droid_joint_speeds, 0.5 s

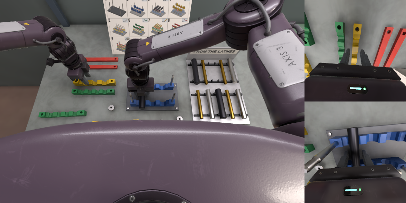R joints 88 -2 -120 86 -60 0 -3, 406 50 32, 1 0 -100, 1 -100 0, 42. L joints 95 52 -126 90 -58 3 39, 482 327 49, 0 -1 -100, 100 1 0, 32. Torso joints 833. Base. Head 0 68. Camera 114 3 663, 37 0 -93, 0 -100 0

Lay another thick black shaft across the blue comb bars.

[0.32, 0.50, 0.12, 0.63, -0.15, 0.03, 0.06, 0.61, -0.01, -0.01, 0.00, -0.01, 0.01, 0.00, 0.00, 0.71, 0.006, 0.000, 0.000, 0.000, 0.00, 0.00]
